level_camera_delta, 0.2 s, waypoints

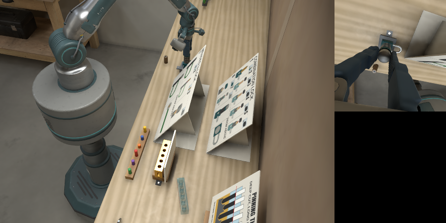R 89 1072 1283, 1 100 0, -28 0 -96, 29. Base. Camera 1200, -1 77 64, 100 1 0

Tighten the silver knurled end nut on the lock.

R494500503501553500488 B500500500
